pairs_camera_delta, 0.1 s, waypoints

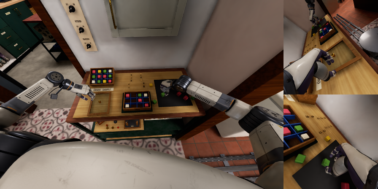R 168 -18 727, 0 59 81, -38 -75 54, 21, tips 15 22 124, 15 72 126, 6 43 74, -10 40 66, -22 39 59. L -379 30 684, 0 58 82, -99 10 -7, 25, tips 14 -27 124, 24 -67 125, 7 -67 126, -10 -40 66, -21 -39 60. Base. Camera 644, 0 -58 -81

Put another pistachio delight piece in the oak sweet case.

R: position x=+0 y=+2 z=+3 grip=-1 thumb thumb_x=+0 thumb_y=+0 thumb_z=+0 index index_x=+0 index_y=+0 index_z=+0 middle middle_x=+0 middle_y=-1 middle_z=-1 ring ring_x=+0 ring_y=+0 ring_z=+0 little little_x=+0 little_y=+0 little_z=+0 | L: position x=+0 y=+0 z=-1 grip=+1 thumb thumb_x=+0 thumb_y=+0 thumb_z=+0 index index_x=+0 index_y=-1 index_z=+0 middle middle_x=+0 middle_y=+0 middle_z=+0 ring ring_x=+0 ring_y=+0 ring_z=-1 little little_x=+0 little_y=+0 little_z=+0 | base forward=+0 left=-1 turn_left=+0.0
